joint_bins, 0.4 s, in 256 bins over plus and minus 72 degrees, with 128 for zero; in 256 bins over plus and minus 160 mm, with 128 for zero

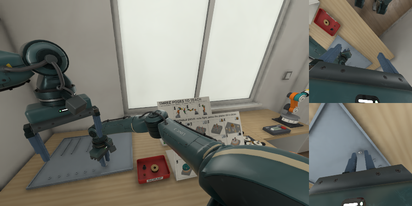R joints 81 18 -103 53 93 -73 5, 592 -157 41, 0 0 -100, -51 86 0, 24. L joints 110 2 -82 78 -72 102 -100, 412 -65 356, 0 0 -100, 0 100 0, 110. Torso joints 391. Base. Camera 98 -62 574, 68 -62 -40, -67 -74 0

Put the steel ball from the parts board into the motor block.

126 127 128 126 127 129 127 55 128 128 128 128 128 128 128 255 128 128 128 128
